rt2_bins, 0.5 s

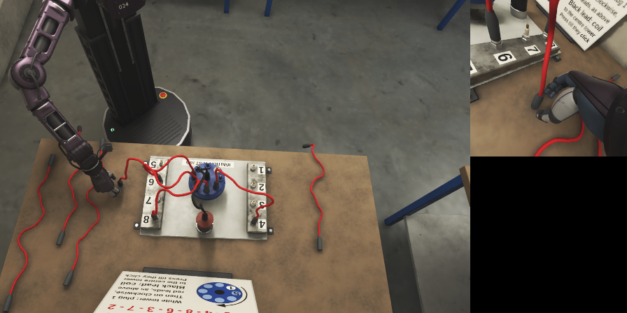R 495 -417 857, -9 29 -95, 92 -34 -19, 33, tips 13 17 105, 20 62 105, 5 63 105, -8 33 56, -18 33 50. Base. Camera 1061 -505 2069, -26 36 -90, 69 72 8

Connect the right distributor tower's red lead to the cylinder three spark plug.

0 131 138 126 130 128 128 150 128 128 128 128 128 128 128 128 128 128 128 128 128 128 128 128 128 128
